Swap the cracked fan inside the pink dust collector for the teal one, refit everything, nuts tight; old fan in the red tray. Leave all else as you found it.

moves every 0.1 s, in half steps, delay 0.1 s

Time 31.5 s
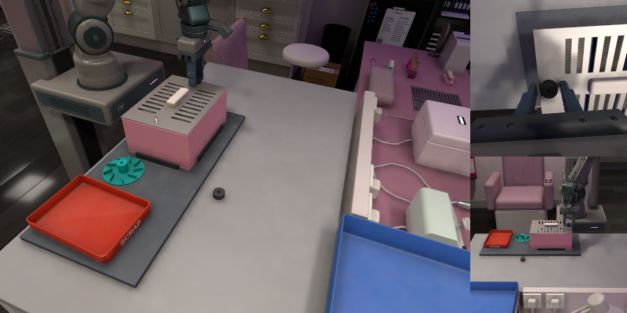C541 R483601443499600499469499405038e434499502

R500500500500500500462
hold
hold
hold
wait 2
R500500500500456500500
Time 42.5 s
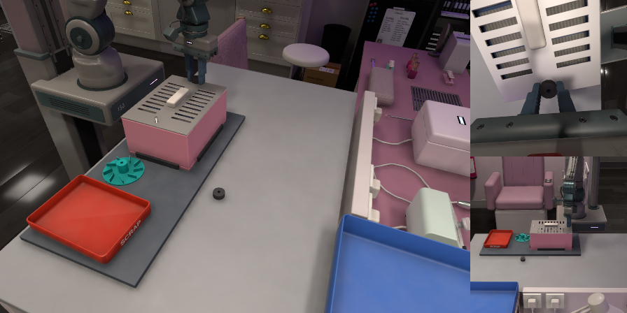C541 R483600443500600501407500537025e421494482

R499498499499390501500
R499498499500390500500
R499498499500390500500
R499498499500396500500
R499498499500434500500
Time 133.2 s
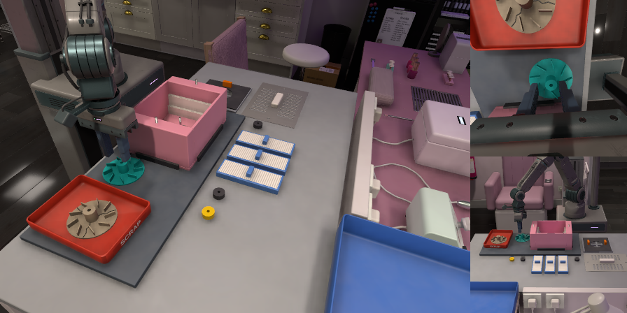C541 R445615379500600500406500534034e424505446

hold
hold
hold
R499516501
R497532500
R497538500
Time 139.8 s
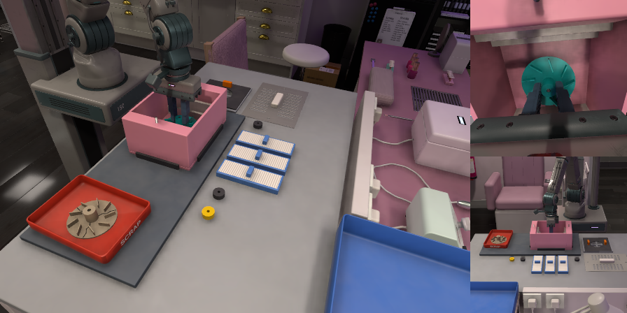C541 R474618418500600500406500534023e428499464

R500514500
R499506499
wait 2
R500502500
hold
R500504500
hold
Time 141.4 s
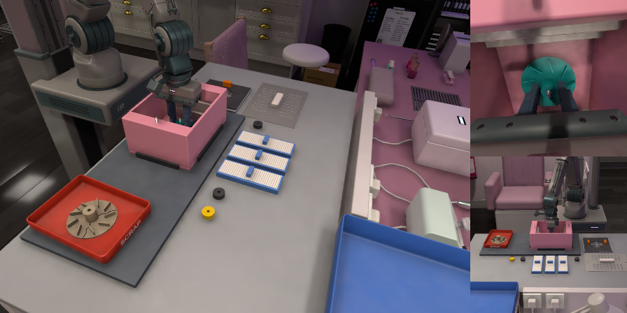C541 R474621418499600500406500534031e431500463

R500450500
R500420500501494499500
R500404500501488499500
R501406496500486500500
R503420489500486500500
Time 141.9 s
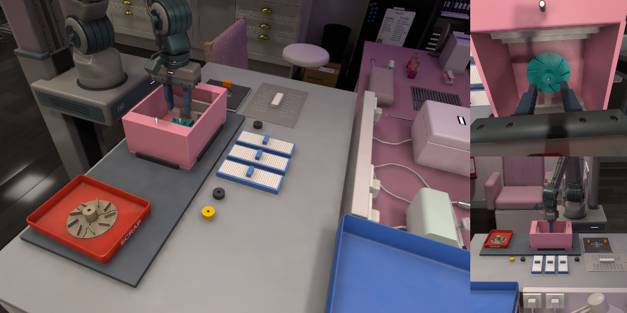C541 R474606418500600500405500530038e423496469

R512450467501486501500
R520476444501486501500
R531494419500486500500
R534500403500488500500
R537502394500488500500
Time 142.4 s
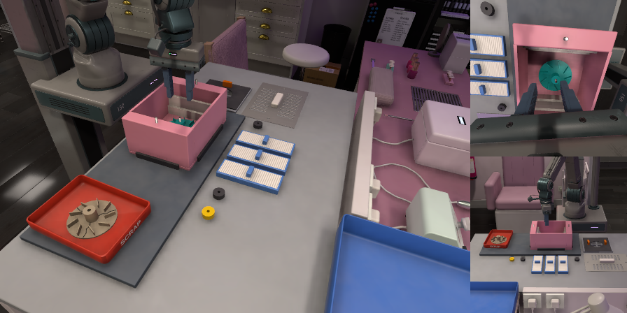C541 R478594408500600500402500518038e424497466

R538502393500486500500
R537504397499486499500
R534510403499486499500
R530534413499486499500
R528558422499486499500
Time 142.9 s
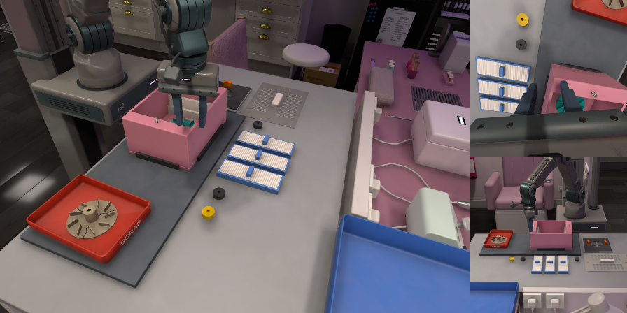C541 R488595381499600500400499506038e436510447

R525572424499486499500
R526576426499486499500
R526576426500488500500
R525574430500488500500
R520558444499486499500
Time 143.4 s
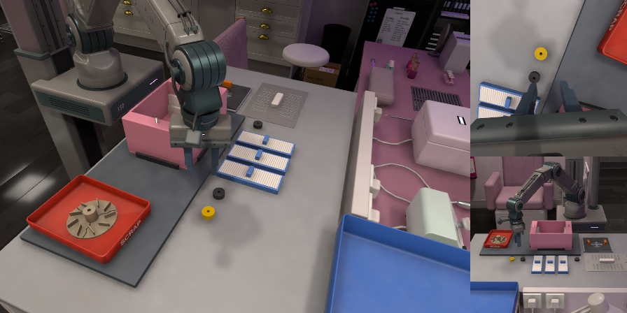C541 R495612361500600500400500493038e445529429

R513540460499486499500
R507518481
R503508494
hold
hold
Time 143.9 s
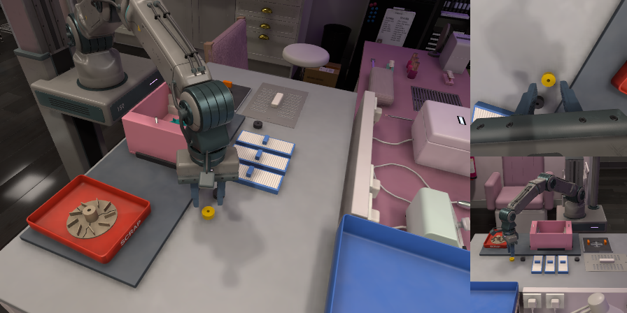C541 R498622352500600500401500485038e448542421

R500516500
R499532501
R499542501
R500536500e508512500
R500530500
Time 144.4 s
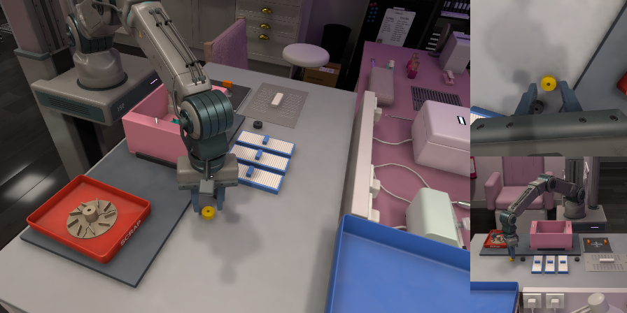C541 R498627352500600500401500485038e448543421

R501522501
R499514501
hold
hold
R500498500500498500462
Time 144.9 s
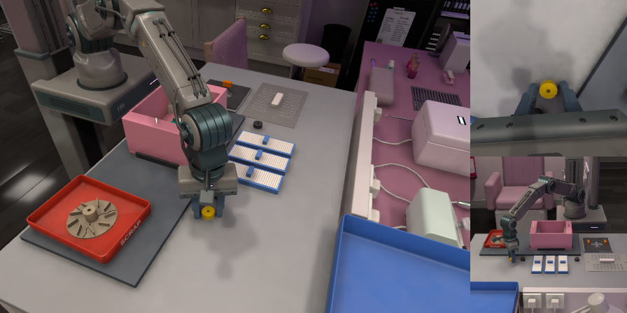C541 R498632352500600500401500485038e450545420

hold
hold
hold
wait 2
R499476501
R499448507500496500500
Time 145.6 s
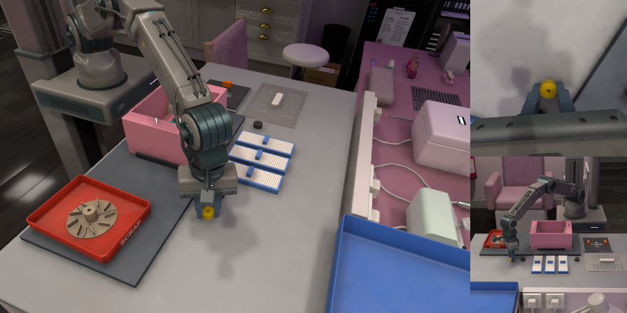C541 R498632352500600500401500484025e450545420

R491424527500492500500
R483416550500488500500
R478410564500484500500
R475408570500484500500
R475410570501484501500
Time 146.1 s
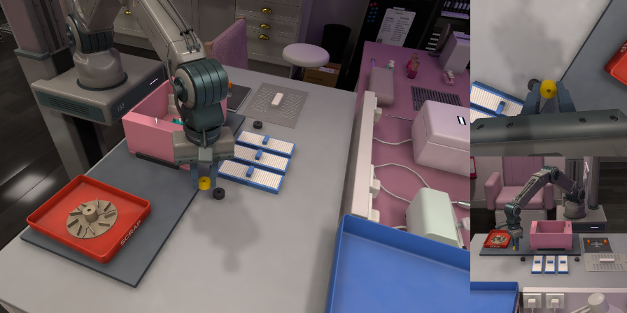C541 R495614361500600500403500476025e444529429

R476414571501484501500
R475430573501484501500
R474448577501486499500
R470472590501486499500
R464488604501484501500
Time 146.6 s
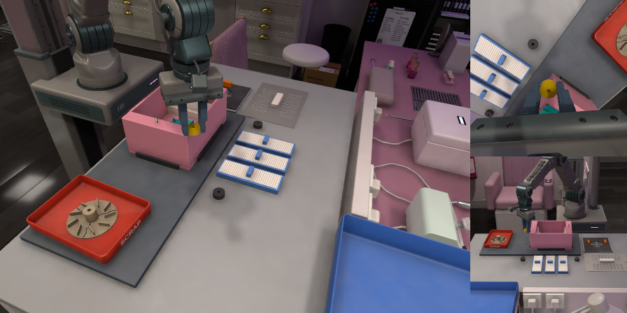C541 R488594380500600500407500463025e434510445

R462496610501484501500
R460498608500484500500
R461498604500484500500
R466502600501484501500
R474518574501486501500
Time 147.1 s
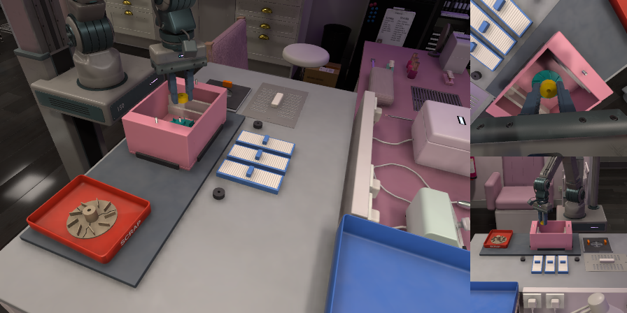C541 R478593407501600499413500450025e421497463

R484536546501486501500
R492546520500486500500
R499546507500490500500
R500530500500494500500
R501512499
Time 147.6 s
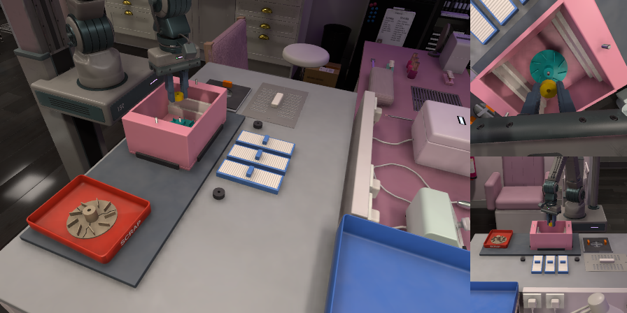C541 R474601419500600500420500440025e418495468

hold
hold
R500516500
R499532501
R499540501
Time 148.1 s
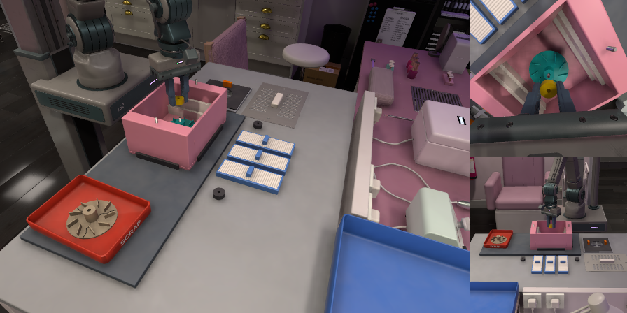C541 R474604419500600500421500439025e419496467

R500538500
R500530500500500500500
R500522500e515506495
R500518500
R499516501
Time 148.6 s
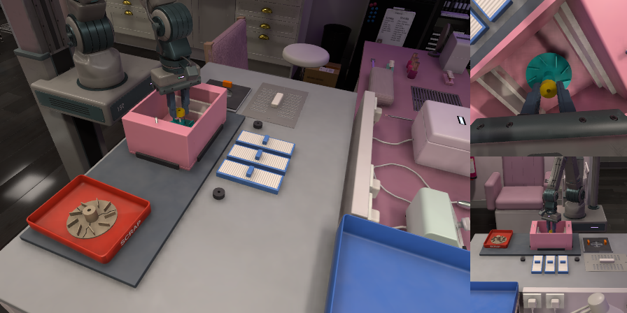C541 R474612419500600500421500439025e423498463

R499510499
R500504500
hold
R500500500
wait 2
R500502500
R500506500
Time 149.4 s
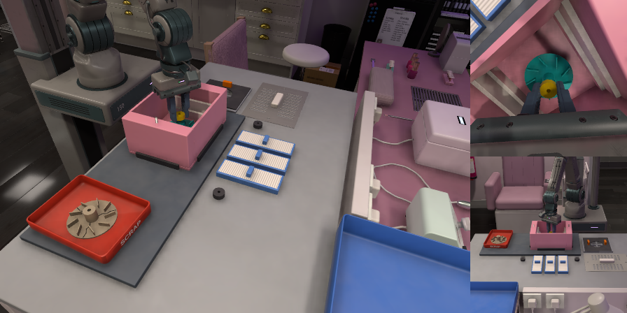C541 R474615419500600500421500439025e424498462

R500508500
R500506500
hold
hold
R500504500500544500500
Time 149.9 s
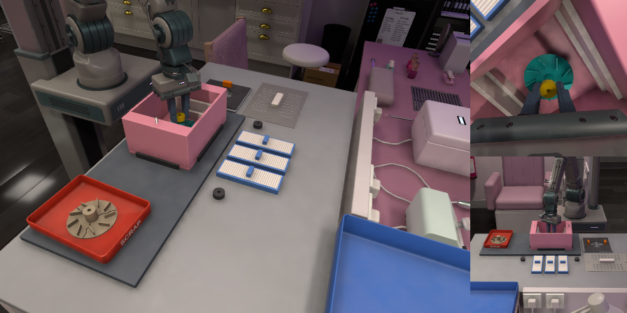C541 R474616419500600500421500439025e425499462

R500504500500588500500
R500504500500610500500
R500504500499612501500
R500504500499612501500
R500502500499610501500
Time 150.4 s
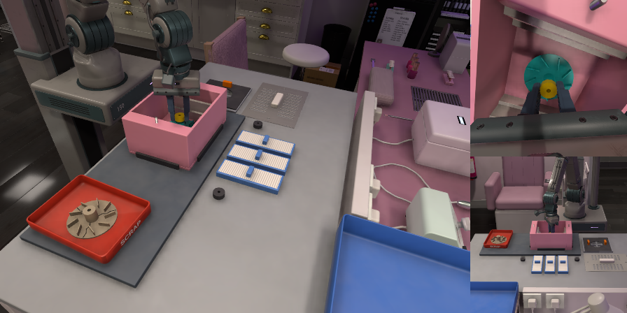C541 R474616419500600500400500503025e427499464

R500502500499610501500
R500502500499612501500
R500502500500612503500
R500502500500610503500
R500502500500610503500e523504519
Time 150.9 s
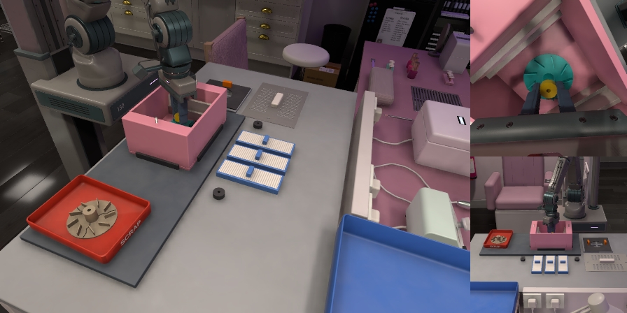C541 R475616419500600500457500590025e431499468

R500502500500610503500
R500502500500610503500
R499502501501610501500
R499502501501610501500
R499502501501610501500
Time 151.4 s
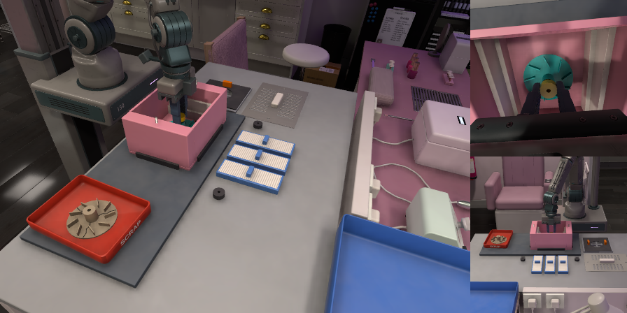C541 R475616418500600499543500590025e434500472

R499502501501610501500
R499502501501610501500
R499502501501610501500e527510523
R499502501500610500500
R499502501500610500500
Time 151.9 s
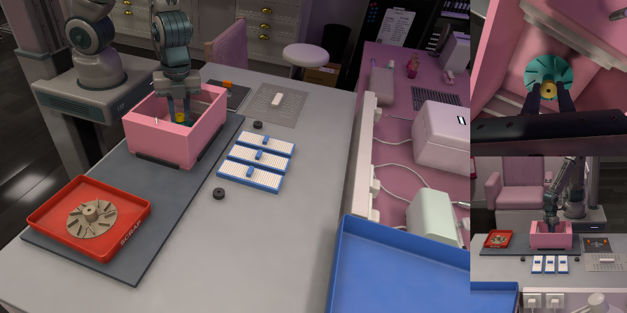C541 R474616418500600500599500514025e440501477

R499502501500610500500
R499502501500610500500
R500502500500610500500e536520529
R500502500500610500500
R500502500500610500500
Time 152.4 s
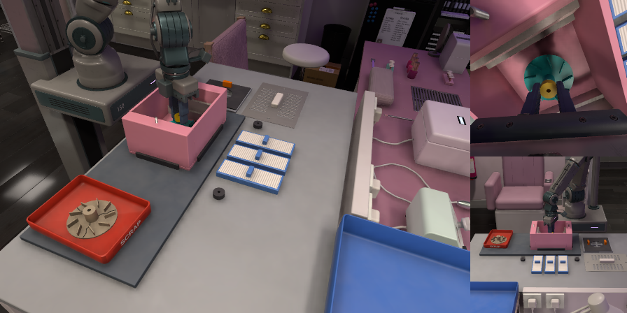C541 R474616418500600500566500425025e447505483

R500502500499610501500
R500502500499612501500
R500502500499612501500
R500500500499602501500
R500500500499566501500
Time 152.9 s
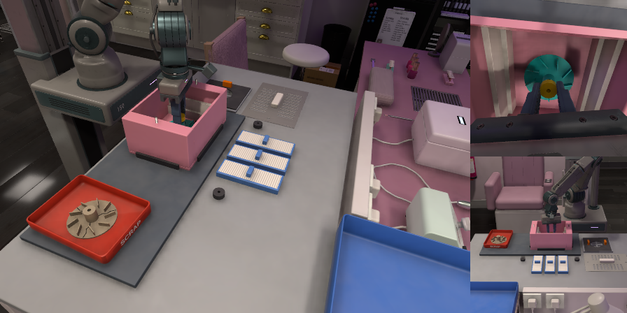C541 R474616419500600500473500404025e457511491

hold
hold
hold
R500500500499500501512
hold
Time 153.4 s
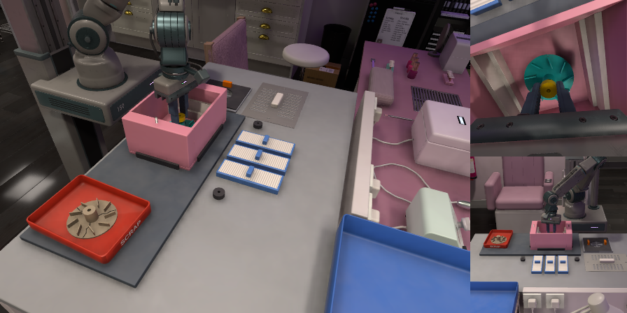C541 R474616419500600500446500416025e460514493

hold
hold
R499500499500476500500
R500500500500434500500
R500500500501402499500e470474474
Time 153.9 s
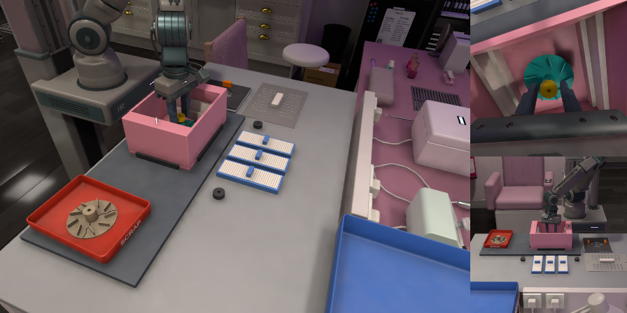C541 R474616419500600500451499413037e459513493

R500500500501392499500
R501500499500390500500
R500500500500390500500
R500498500500390500500
R500498500501390501500
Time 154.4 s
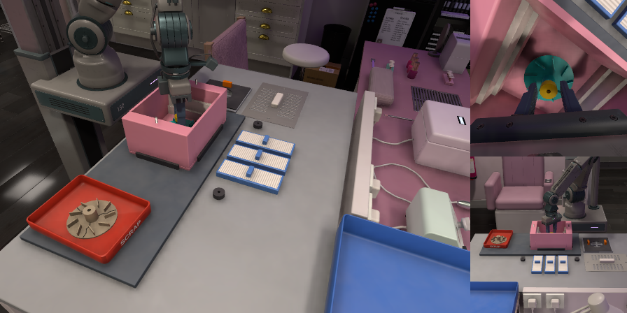C541 R474616419500600500541500409037e450506486

R500500500501390501500
R500500500501392499500
R500500500501392499500
R499498499500390500500
R500500500500390500500
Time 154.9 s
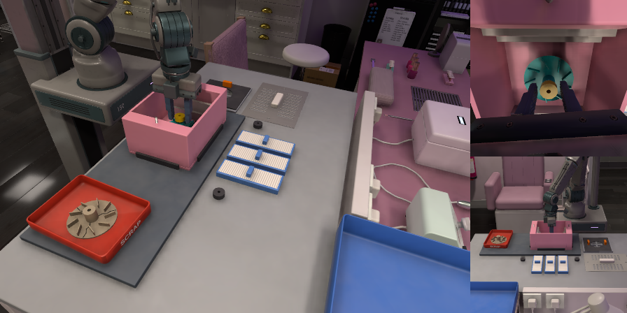C541 R474616419500600500599500484037e442502478

R500500500501390499500
R500500500501390499500
R500500500500390500500
R500500500500390500500e487496488
R500500500500390500500
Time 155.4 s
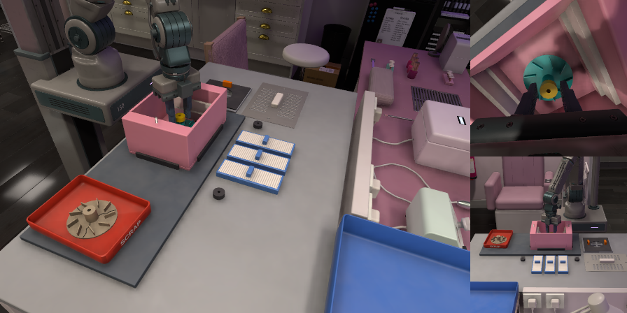C541 R474616419500600500567500574037e435500473

R500500500500390500500
R499498501500390500500
R500498500501392501500
R500500500501392501500
R500500500500390500500
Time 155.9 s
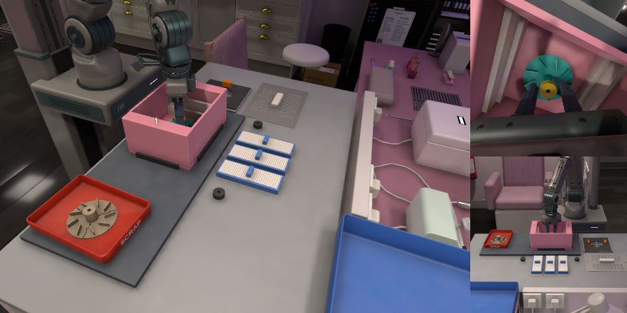C541 R474616419500600500475500597037e432499469

R499500501501390499500
R500500500501390499500
R501500499501390499500
R500500500500390500500
R499498501500390500500
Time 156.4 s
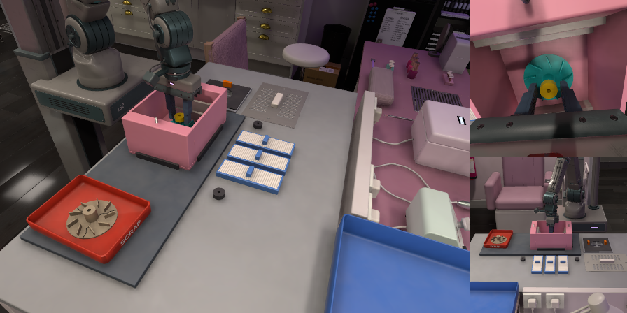C541 R474616419500600500403500523037e427499464

R500500500500390500500
R499500499501390499500e491500492
R500500500501414499500
R500500500500456500500
hold
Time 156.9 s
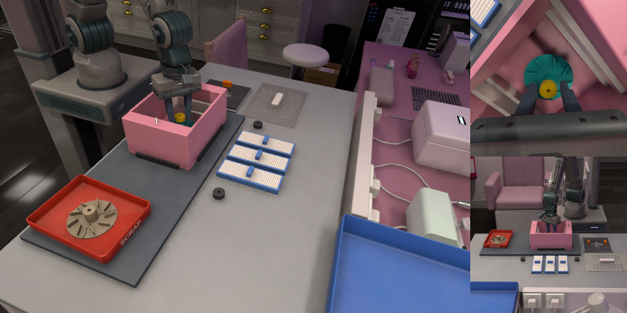C541 R474616419500600500418500443037e425499462

R500500500
R500500500500500500463
hold
R500500500
hold
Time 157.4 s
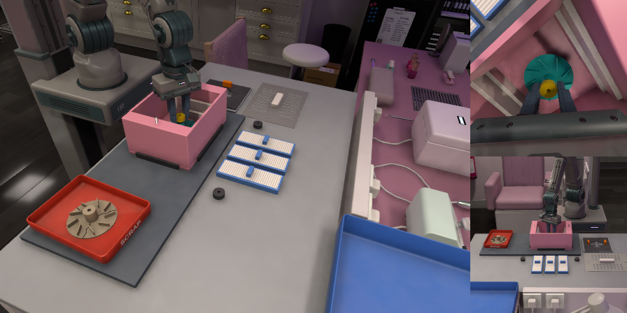C541 R474616419499600500421499439027e425499462

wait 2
R500500500500544500500
R500500500500590500500
R500500500500610500500
R500500500500610500500
R500500500499610501500
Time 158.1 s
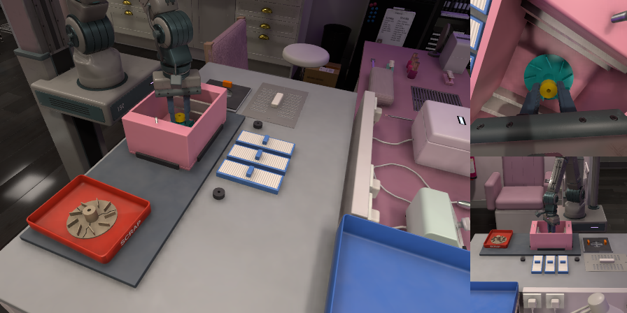C541 R474616419500600500400500494027e427499464

R500500500499610501500
R500500500499610501500
R499500499499610501500
R499500499499610501500
R499500499499610501500
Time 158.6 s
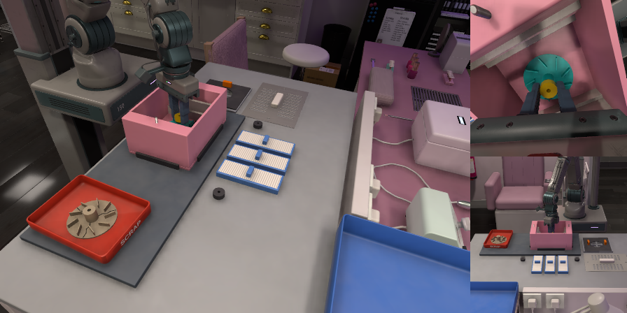C541 R474616419500600500433500574027e430499467

R499500499499610501500
R497500500500610503500e522504521
R497500500500610503500
R499500501500610503500
R497500500500610503500
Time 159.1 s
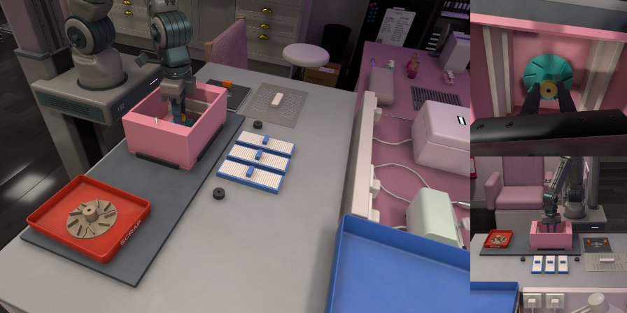C541 R475616418501600500525500597027e434499471

R499500501500610503500
R499500501500610503500
R499500501500608503500
R499500501500608503500
R499500501501610501500
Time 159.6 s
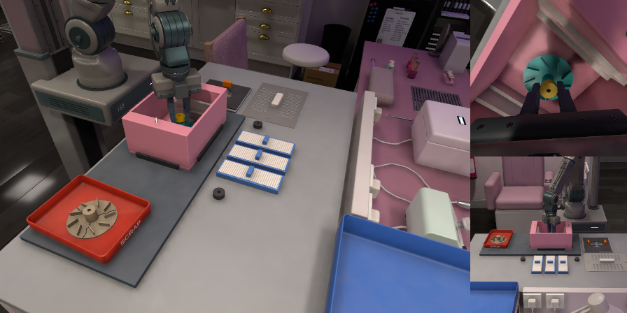C541 R474616418501600499595500533027e438501476

R499500501501610501500e533514526
R499500501501610501500
R499500501501610501500
R499500501501610501500
R500500500501610501500
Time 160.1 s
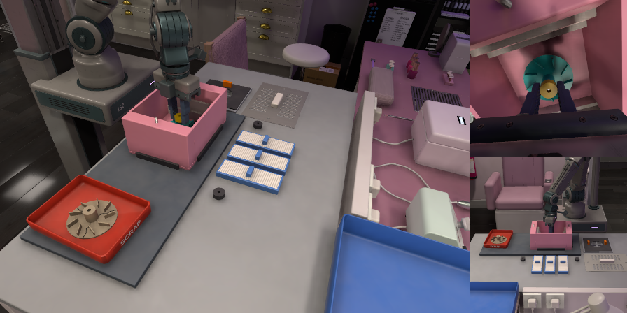C541 R474616418500600499579499439027e445504482

R500500500501610501500
R500500500501610501500
R500500500501610501500
R500500500500610500500e545536531
R500500500500602500500
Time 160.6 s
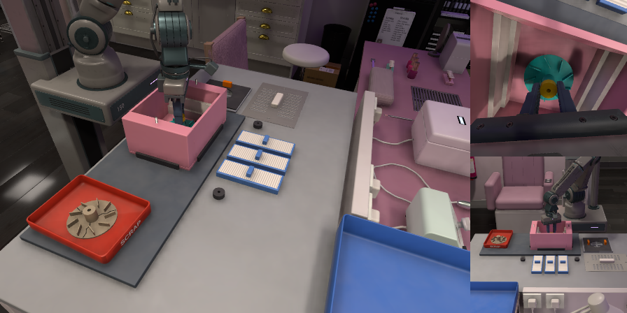C541 R474616419500600499492499400027e454509490

R500500500500566500500
hold
hold
hold
R500500500500500500510
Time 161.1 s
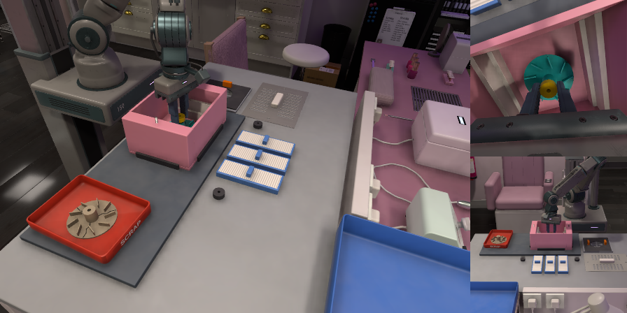C541 R474616419500600500446499416027e460514494

hold
hold
hold
R500500500501476499500
R500500500501434499500
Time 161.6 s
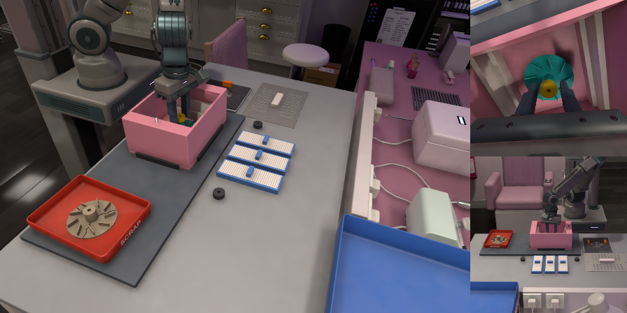C541 R474616419500600500447499415037e460514494

R499500499500402500500
R499500499500392500500
R500500500500390500500
R500498500500390500500
R500498500500390500500
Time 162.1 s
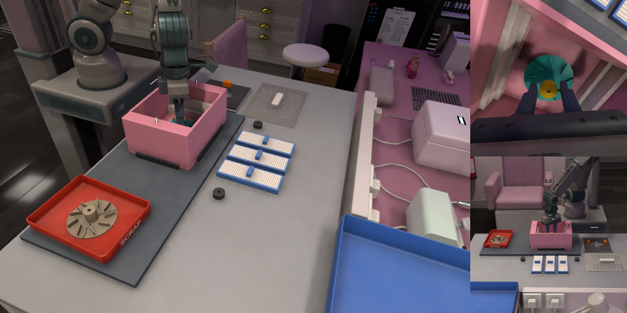C541 R474616419500600500532500405037e451507487

R500500500501390501500e472484474
R500500500503390500500
R500500500501390499500
R500498500501392499500
R500500500500392500500
